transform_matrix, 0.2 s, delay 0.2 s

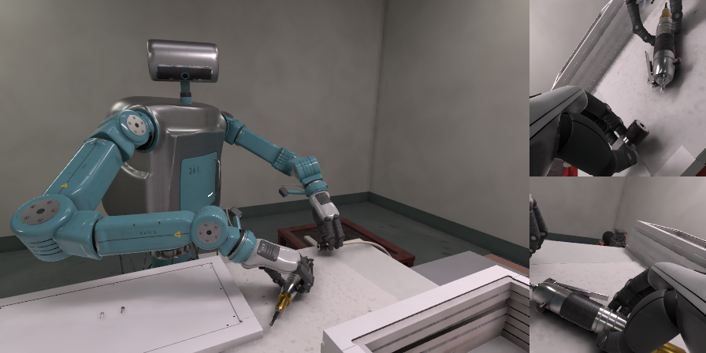R 565 -260 22, 14 46 -88, 99 2 17, 27, tips 15 25 124, 22 67 125, 5 66 125. L 605 -58 31, 20 -1 -98, -64 75 -14, 16, tips 16 -32 124, 22 -63 125, 4 -63 125. Camera 723 -779 374, -38 90 -22, 92 39 0
right matrix: -0.094 0.985 0.144 0.565 0.888 0.018 0.459 -0.260 0.449 0.171 -0.877 0.022; gripper: 0.027; thumb: 0.015 0.025 0.124; index: 0.022 0.067 0.125; middle: 0.005 0.066 0.125
left matrix: -0.740 -0.643 0.195 0.605 -0.658 0.753 -0.011 -0.058 -0.140 -0.136 -0.981 0.031; gripper: 0.016; thumb: 0.016 -0.032 0.124; index: 0.022 -0.063 0.125; middle: 0.004 -0.063 0.125

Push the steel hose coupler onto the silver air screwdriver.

right matrix: -0.096 0.985 0.145 0.565 0.889 0.019 0.458 -0.260 0.448 0.172 -0.877 0.022; gripper: 0.012; thumb: 0.019 0.061 0.109; index: 0.020 0.041 0.116; middle: 0.005 0.054 0.120
left matrix: -0.500 -0.845 0.189 0.590 -0.855 0.517 0.048 -0.051 -0.139 -0.138 -0.981 0.030; gripper: 0.002; thumb: 0.019 -0.067 0.107; index: 0.020 -0.041 0.116; middle: 0.004 -0.051 0.119
